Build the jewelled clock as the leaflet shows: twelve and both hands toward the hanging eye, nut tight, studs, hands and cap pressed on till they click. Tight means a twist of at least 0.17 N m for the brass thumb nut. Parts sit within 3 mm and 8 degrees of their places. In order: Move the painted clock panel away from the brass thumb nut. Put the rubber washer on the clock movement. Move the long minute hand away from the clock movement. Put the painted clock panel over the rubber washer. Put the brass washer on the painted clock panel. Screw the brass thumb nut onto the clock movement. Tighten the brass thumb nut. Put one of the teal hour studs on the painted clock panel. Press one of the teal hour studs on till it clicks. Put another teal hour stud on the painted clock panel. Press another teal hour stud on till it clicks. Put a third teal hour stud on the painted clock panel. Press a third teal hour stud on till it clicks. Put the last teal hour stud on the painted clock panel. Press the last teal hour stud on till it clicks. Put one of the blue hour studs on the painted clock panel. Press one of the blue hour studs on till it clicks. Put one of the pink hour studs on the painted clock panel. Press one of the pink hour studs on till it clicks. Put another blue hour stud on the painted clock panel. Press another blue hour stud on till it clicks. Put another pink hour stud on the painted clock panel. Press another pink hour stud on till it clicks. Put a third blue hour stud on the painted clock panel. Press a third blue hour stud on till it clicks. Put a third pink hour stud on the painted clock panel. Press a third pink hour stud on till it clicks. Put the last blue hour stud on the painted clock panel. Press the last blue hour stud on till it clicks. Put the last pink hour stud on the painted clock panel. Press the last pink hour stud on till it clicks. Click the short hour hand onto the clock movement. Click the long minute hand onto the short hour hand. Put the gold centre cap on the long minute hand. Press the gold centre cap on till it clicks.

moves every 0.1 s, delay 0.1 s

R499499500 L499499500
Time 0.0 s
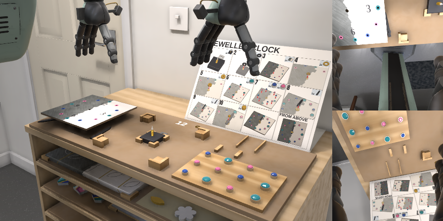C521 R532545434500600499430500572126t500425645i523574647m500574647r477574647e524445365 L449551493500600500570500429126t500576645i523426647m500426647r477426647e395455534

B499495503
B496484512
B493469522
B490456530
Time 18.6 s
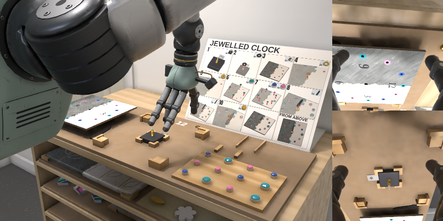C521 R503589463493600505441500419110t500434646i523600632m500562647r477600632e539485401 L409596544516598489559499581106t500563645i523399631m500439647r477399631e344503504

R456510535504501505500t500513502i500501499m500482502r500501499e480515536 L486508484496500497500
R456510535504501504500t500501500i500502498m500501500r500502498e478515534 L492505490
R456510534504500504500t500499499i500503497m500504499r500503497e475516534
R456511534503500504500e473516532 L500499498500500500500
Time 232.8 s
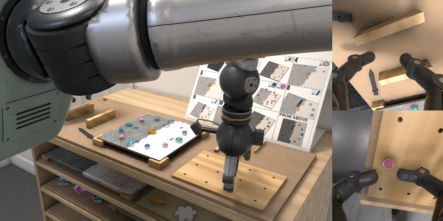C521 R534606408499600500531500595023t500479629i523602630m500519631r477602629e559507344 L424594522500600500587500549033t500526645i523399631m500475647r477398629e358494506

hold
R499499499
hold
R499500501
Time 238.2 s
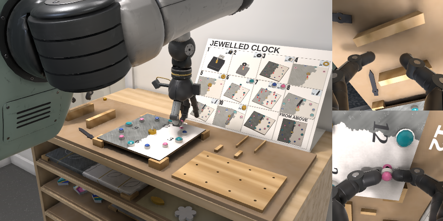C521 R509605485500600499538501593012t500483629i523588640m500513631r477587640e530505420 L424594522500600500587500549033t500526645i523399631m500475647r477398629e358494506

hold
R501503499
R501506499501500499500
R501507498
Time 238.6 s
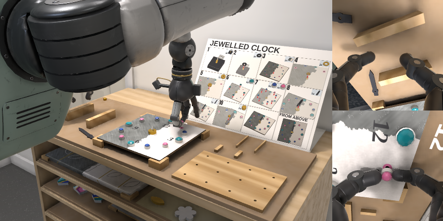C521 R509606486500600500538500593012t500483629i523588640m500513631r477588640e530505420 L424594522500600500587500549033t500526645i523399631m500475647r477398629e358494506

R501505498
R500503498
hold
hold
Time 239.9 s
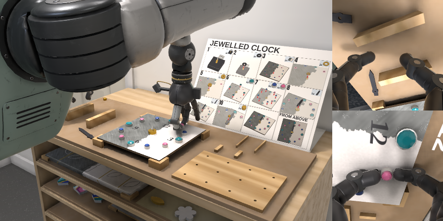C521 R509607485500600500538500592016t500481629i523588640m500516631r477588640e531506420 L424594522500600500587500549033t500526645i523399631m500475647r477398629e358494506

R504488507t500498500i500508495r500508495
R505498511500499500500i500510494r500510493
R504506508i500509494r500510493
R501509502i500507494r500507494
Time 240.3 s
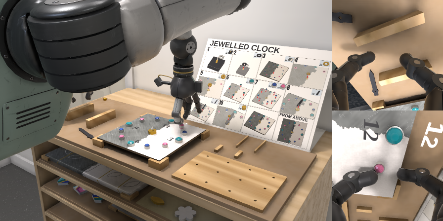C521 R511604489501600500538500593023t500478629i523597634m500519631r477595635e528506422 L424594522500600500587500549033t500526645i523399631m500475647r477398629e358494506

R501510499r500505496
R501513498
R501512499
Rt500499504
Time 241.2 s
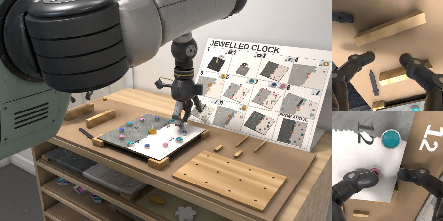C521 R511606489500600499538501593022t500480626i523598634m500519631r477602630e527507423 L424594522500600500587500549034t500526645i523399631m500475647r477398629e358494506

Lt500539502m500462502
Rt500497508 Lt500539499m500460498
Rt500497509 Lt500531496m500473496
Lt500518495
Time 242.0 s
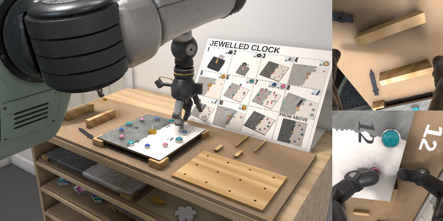C521 R511606489500600499538501593022t500480628i523598634m500519631r477602630e527507423 L424594522500600500587500549126t500575645i523399631m500427647r477398629e358494506

R501502499e501497499 L495502499500492500500t500493500m500508500e496500499
R502499496501497500500 L494502499500490500500t500490500m500509500
R505497491501492500500 L494502498500489500500t500489500m500510500
R511496481501482499500t500496503 L493502497500489500500t500491500m500510500
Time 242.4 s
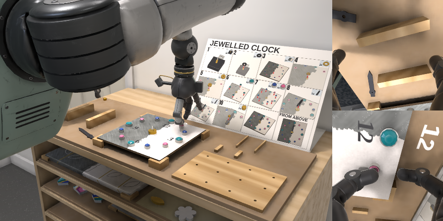C521 R511604490500600499534501594023t500479633i523598634m500519631r477602630e528504421 L421595522500600500580500559111t500566645i523400632m500437647r477398629e356495506

R515496473501473499500t500496501 L494501496501490500500t500493500m500510500
R518494468501467500500t500500497 L494501496501490500500t500494499m500511499
R519494466500464500500t500502495e517481475 L493502498500490500500t500494499m500511499
R519494467500463500500t500503495 L493503499500489500500t500493499m500511496
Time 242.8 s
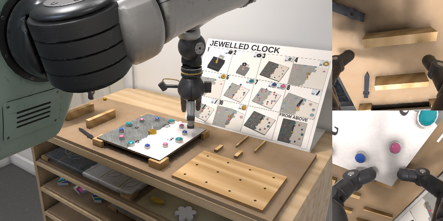C521 R518602478500600500493500600025t500476633i523598634m500519631r477602630e537497411 L419596521500600500570500571089t500557645i523400632m500450646r477398629e352497505

R519494467500462500500r500501499 L493503499500489500500t500492500m500511492
R519494467500463500500 L493502498500490500500t500492500m500511488
R520494466500463500500e516495472 L493502497500490501500t500491497m500510488
R520494466499463500500e517501471 L494502497500490501500t500491493m500509492
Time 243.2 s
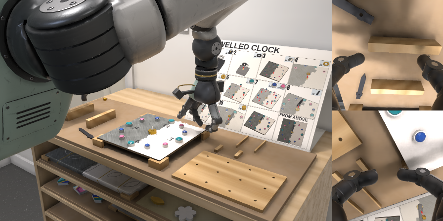C521 R527600464500600500440500580023t500479629i523598634m500519631r477603629e545492397 L415598521500600500557500582066t500549645i523400632m500465636r477398629e350498505

R520495466499462500500e517503469 L494502498500490500500t500491491m500509497
R520494467500462499500e515503468 L493503498500490500500t500491488m500510499
R519494467500463499500e514505467 L493503498500489500500t500491489m500505499
R520494466500463500500e511501466 L493502498500489500500t500491493m500505500
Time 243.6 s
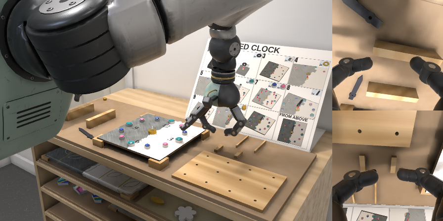C521 R536597450500600500406500534023t500479629i523598634m500519631r477603629e552493382 L413599520499600500544500590042t500536634i523400632m500477631r477398629e347500504

R520494467500463500500e507497469 L494502499500490500500t500492497m500504500
R519494467500462499500e508503467 L493503499500490500500t500493500
R518495468499464499500 L493503498500490500500t500494501
R516496473499470500500 L493502498501490500500t500494501
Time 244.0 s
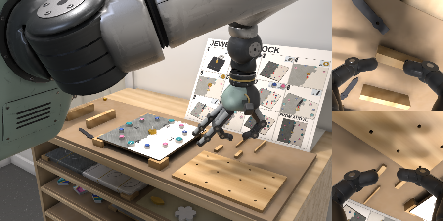C521 R545595436500600501402500478023t500479629i523598634m500519631r477603629e556493366 L410600520500600500529500596028t500527629i523400632m500481631r477398629e344501504

R512497480500477500500 L493502498501489500500
R506498489500488500500 L493503498500489500500t500501500
L493503499500490500500t500498498i500498498m500506497r500502501
L493503499500490500500t500499500i500497497m500499500r500500499
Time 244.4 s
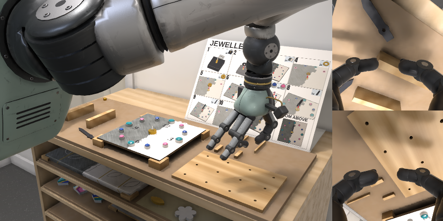C521 R549594429500600500412500452023t500479629i523598634m500519631r477603629e556493360 L407602520500600500513500599024t500523629i523400632m500481631r477398629e341503503

L493502499500490500500t500498499m500501499r500499499e498500499
L492502498500489500500t500498500m500497501e496500498
L493502498500489500500i500497498
L493503498500490500500
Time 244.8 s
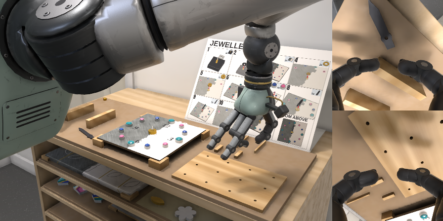C521 R549594429500600500412500452023t500479629i523598634m500519631r477603629e556493361 L404603519500600500497500600022t500522629i523400632m500482630r477397629e339504502

L493502498500490500500i500497497
L492503498500489500500
L493503499500490500500i500499499
L494505498500492500500
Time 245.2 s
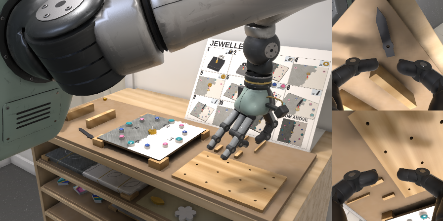C521 R549594429500600500412500452023t500479629i523598634m500519631r477603629e556493361 L401605519500600500481500598022t500521629i523398629m500481630r477397629e336506500

L496506498500493500500
L497504499
hold
hold
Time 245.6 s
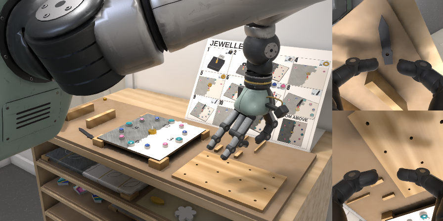C521 R549594429500600500412500452023t500479629i523598634m500519631r477603629e556493361 L399607519500600500473500596022t500521629i523397629m500481630r477397629e335507500

hold
L502505499
L503510499
L502511499
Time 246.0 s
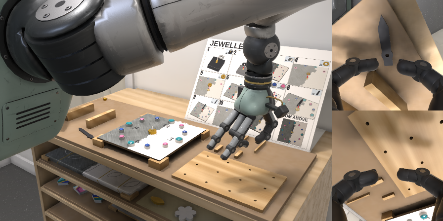C521 R549594429500600500412500452023t500479629i523598634m500519631r477603629e556493361 L400609519499600500473500596022t500521629i523397629m500481630r477397629e337508501

L501510499e504508503
L501510498
L500509499
hold
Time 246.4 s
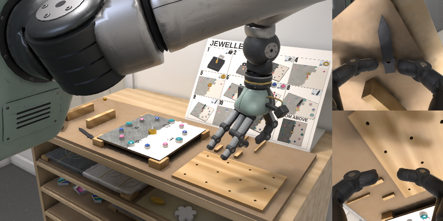C521 R549594429500600500412500452023t500479629i523598634m500519631r477603629e556493361 L401614519499600500473500596022t500521628i523397629m500481630r477397629e338510502

hold
Lt500499501m500501501
Lt500496501m500504501
hold
Lt500496500m500505500
Lt500496500m500505500
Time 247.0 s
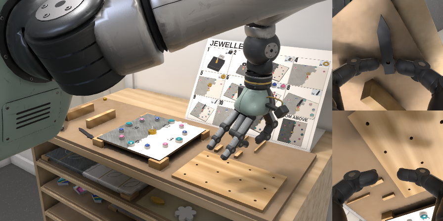C521 R549594429500600500412500452023t500479629i523598634m500519631r477603629e556493361 L401614519500600500473500596017t500518629i523397629m500483630r477397629e338510502

Lm500505500
L499501498t500497500m500505500
Lt500499499i500501501m500504498r500501501
Lt500498498i500503503m500505497r500504503
L499497499i500505504r500505504
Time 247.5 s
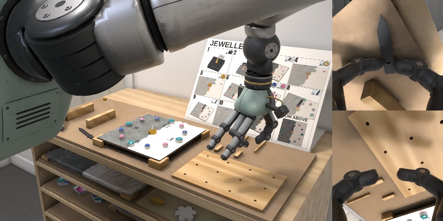C521 R549594429500600500412500452023t500479629i523598634m500519631r477603629e556493361 L401614519500600500473500596012t500517629i523398629m500487630r477398629e338510502

L499491499m500504498r500504504
L499482499t500497499m500505498
L501475498501502500500t500496499i500503502m500506498r500504503
L508470495501507500500t500495498i500504503r500501501
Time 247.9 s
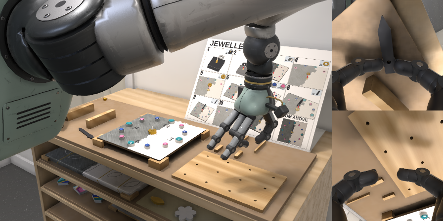C521 R549594429500600500412500452023t500479629i523598634m500519631r477603629e556493361 L401609519500600500474500596012t500517629i523403633m500487630r477402633e336509501

L516471490500515500500i500504503m500508496r500501501
L529480485500526500500t500494497i500504503m500509496r500502502
R500500499 L538493479499534501500t500493497m500510495r500501501e539485515
L543499477500538501500t500493496i500503502m500511494r500501501e547484515
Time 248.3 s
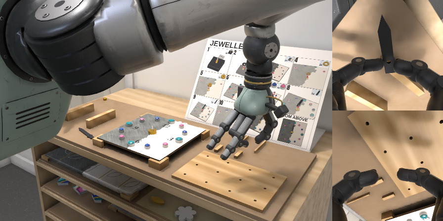C521 R549594429500600500412500452023t500479629i523598634m500519631r477603629e556493361 L410599514500600501503499600011t500516629i523407637m500487631r477404635e345503504

L543500477500538500500e546487512
L543500477500539500500t500491495i500503502m500513493r500501501e546490510
L542499477500539499500e547492507
L542499476499539500500i500504502m500514492r500502501e547493505
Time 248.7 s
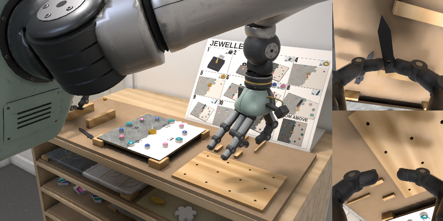C521 R549594429500600500412500452023t500479629i523598634m500519631r477603629e556493361 L430599505499600501559500581011t500516629i523410639m500487631r477405636e366498509

L543499477499539500500e551493501
L543500478500539499500t500490494i500503502m500516491r500501501e549494498
L543499477500539499500t500489493i500502502m500516490r500505503e548494495
L543499477500539499500e549494492
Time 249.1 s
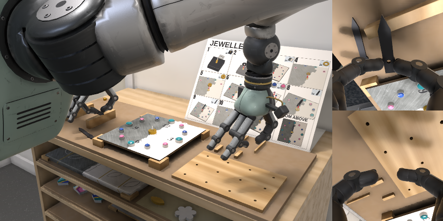C521 R549594429500600500412500452023t500479629i523598634m500519631r477603629e556493360 L449599496499600500594500534011t500516629i523414641m500487631r477406637e387495508

L542499478500539500500t500488493i500503502m500518489r500503502
L542499478500539500500t500488492i500502501r500504502
L542499478500539499500t500487492m500519488r500505503
L542499478500538499500
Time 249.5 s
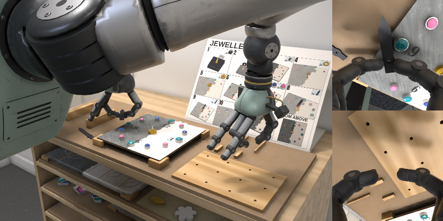C521 R549594429500600500412500452023t500479629i523598634m500519631r477603629e556493360 L468599486499600501597501476011t500516629i523416643m500487631r477413641e408492503

L540499479500537499500t500486491i500502501m500521486r500505502
L534501482500532500500
L525502486500525500500i500503501r500504502
L513501493500514499500i500503501r500503502
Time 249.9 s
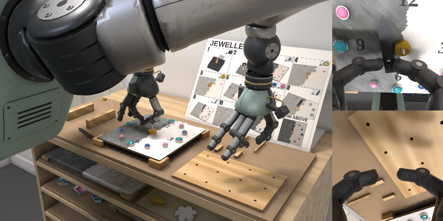C521 R550594429500600500412500452023t500479629i523598634m500519631r477603629e556493360 L485599478499600501572501431011t500516630i523418643m500487631r477419643e424492494

hold
L498499500i500503501r500502501
hold
hold
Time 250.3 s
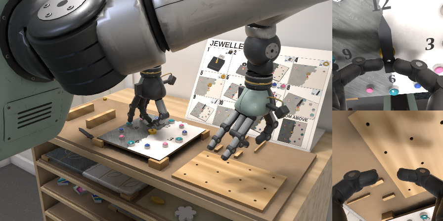C521 R549594429500600500412500452023t500479629i523598634m500519631r477603629e556493361 L487599477500600501567501425011t500516630i523422645m500487631r477422645e424492494

hold
Li500489494r500488493
Li500487493r500487493
Li500487493r500488493
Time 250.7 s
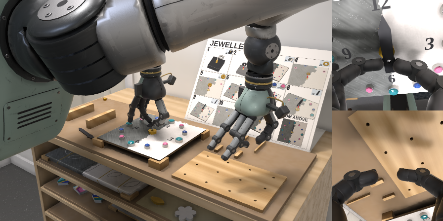C521 R549594429500600500412500452023t500479629i523598634m500519631r477603629e556493360 L487599477500600501567501426011t500516630i523417642m500487631r477416642e424492494

Li500488492r500488492
Li500488491r500489491
Li500490492r500490492
Lr500493494
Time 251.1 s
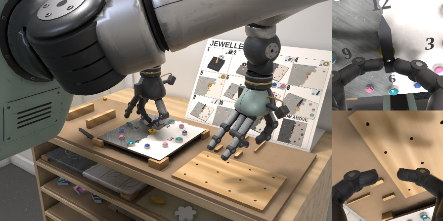C521 R549594429500600500412500452023t500479629i523598634m500519631r477603629e556493360 L487599477500600501567501426011t500516630i523402632m500487631r477402633e424492494

Li500496497
hold
hold
hold
hold
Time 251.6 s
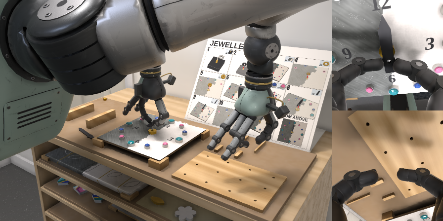C521 R549594429500600500412500452023t500479629i523598634m500519631r477603629e556493360 L487599477500600501567501426011t500516630i523396628m500487631r477397628e424492494

L498499500
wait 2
L498499500
hold
L498500500
L498502501499499500500
L498504502
L498505501
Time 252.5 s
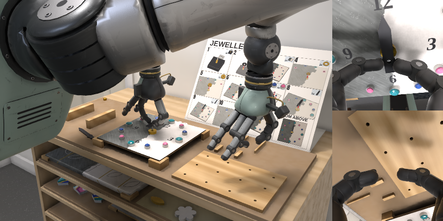C521 R549594429500600500412500452023t500479629i523598634m500519631r477603629e556493360 L487600478500600500567500426011t500516630i523396628m500487631r477397628e424492494

L499506500
L499506500
L499505500
hold
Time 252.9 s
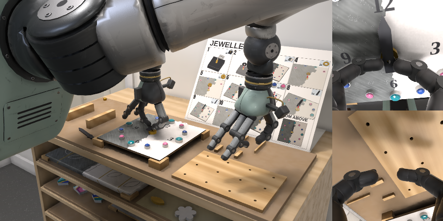C521 R549594429500600500412500452023t500479629i523598634m500519631r477603629e556493360 L487603478500600500567500426011t500516630i523396628m500487631r477397628e424494495

hold
hold
L499500499
L499499499
hold
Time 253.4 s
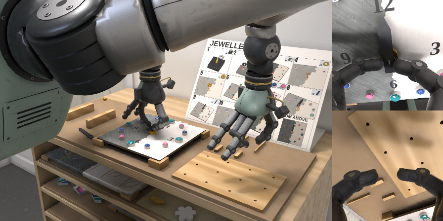C521 R549594429500600500412500452023t500479629i523598634m500519631r477603629e556493361 L487603478500600500567500426011t500516630i523396628m500487631r477397628e425494495

hold
L498500499
L498501500
L498501500
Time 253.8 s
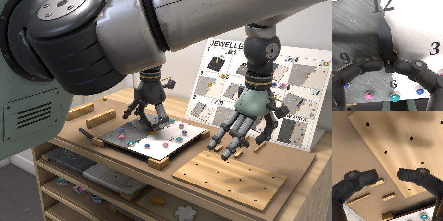C521 R549594429500600500412500452023t500479629i523598634m500519631r477603629e556493360 L487603478500600500567500426011t500516630i523396628m500487631r477397628e425494495

hold
hold
L499503500e503500498
L499506500
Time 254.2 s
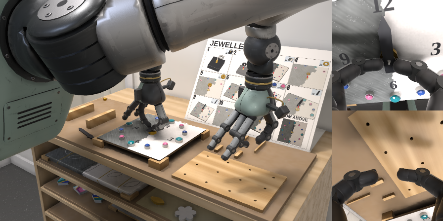C521 R549594429500600500412500452023t500479629i523598634m500519631r477603629e556493360 L487604478500600500567500426011t500516629i523396628m500487631r477397628e425494494

L499509500
L499512500
L498511500m500519489
Lt500489494
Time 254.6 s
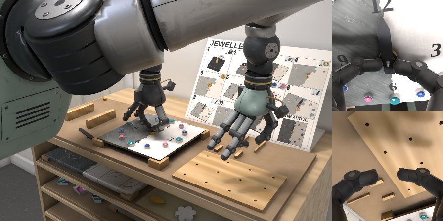C521 R549594428500600500412500452023t500479629i523598634m500519631r477603629e556493361 L487604478500600500567500426012t500516628i523396628m500486629r477397628e425494494

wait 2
Lt500491496m500515493
Lt500497499m500506498
Lt500500501m500500501
L498507500t500501500m500500501
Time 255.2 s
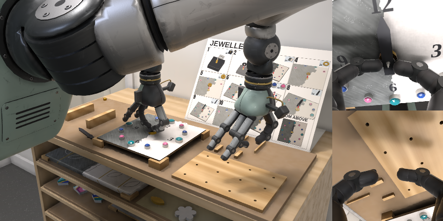C521 R549594429500600500412500452023t500479629i523598634m500519631r477603629e556493361 L487605478500600500567500426013t500516627i523396628m500486628r477397628e425495494

L498501500t500501501m500499501
L498491500t500502501m500499501
L498482500t500503501m500497501
L498477499
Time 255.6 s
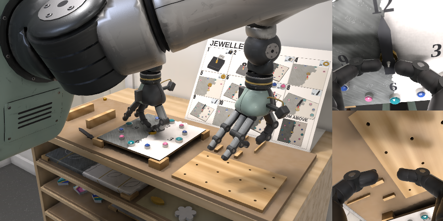C521 R550594429500600500412500452023t500479629i523598634m500519631r477603629e556493361 L487603478500600500567500426015t500518627i523396628m500485629r477396628e425494494

L498478499t500502501m500497501r500501501
L498483500i500501501
L499490501t500501501
hold
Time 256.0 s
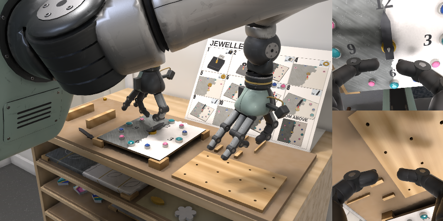C521 R549594429500600500412500452023t500479629i523598634m500519631r477603629e556493360 L487595478500600500567500426021t500520628i523397629m500482630r477397629e423488494

hold
hold
L497495499500499500500
L494491500500496500500
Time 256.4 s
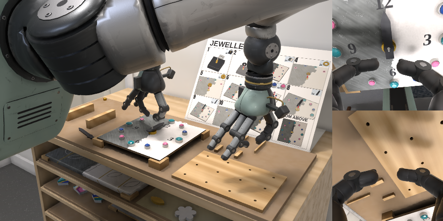C521 R549594429500600500412500452023t500479629i523598634m500519631r477603629e556493360 L487594478500600500568500427021t500521629i523397629m500482630r477397629e422488494

L485496502500488500500
L474503504500478500500
L465508506500470500500
L459510507500465500500
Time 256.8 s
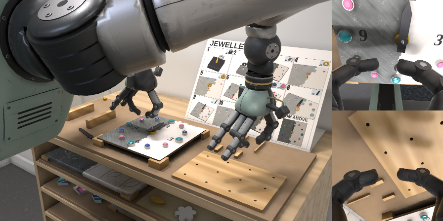C521 R549594429500600500412500452023t500479629i523598634m500519631r477603629e556493361 L477595479500600500587500450021t500521629i523397629m500482630r477397629e414490499

L457511506500463500500e466510518
L456510506500462500500
L456510506500461501500
L456511507500461501500
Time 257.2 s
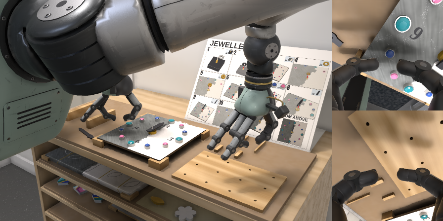C521 R549594429500600500412500452023t500479629i523598634m500519631r477603629e556493360 L458600482500600500600500506021t500521629i523397629m500482630r477397629e397495507

L457511507500463500500
L459511506500464500500e463511508
L466512505500470501500e472508505
L476510503500478501500
